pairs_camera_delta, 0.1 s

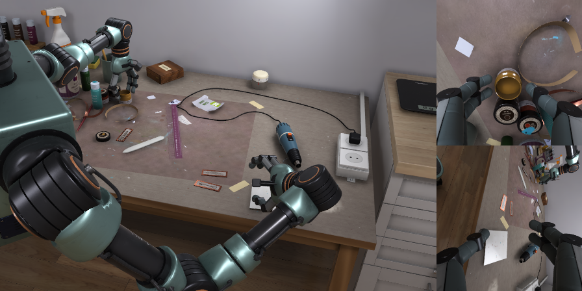R 94 88 1129, -43 2 90, 3 -100 3, 62, tips 0 -40 145, 12 39 147, -12 39 147. L -337 -191 1684, -3 82 58, -51 48 -71, 53, tips 0 35 145, 12 -35 147, -12 -35 147. Camera 1627, 4 -82 -57

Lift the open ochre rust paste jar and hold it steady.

R: position x=+0 y=+0 z=+0 grip=+1 thumb thumb_x=+0 thumb_y=+0 thumb_z=+1 index index_x=+0 index_y=+0 index_z=+0 middle middle_x=+0 middle_y=+0 middle_z=+0 | L: position x=+0 y=+1 z=-1 grip=-10 thumb thumb_x=+0 thumb_y=-4 thumb_z=+0 index index_x=+0 index_y=+5 index_z=+0 middle middle_x=+0 middle_y=+5 middle_z=+0
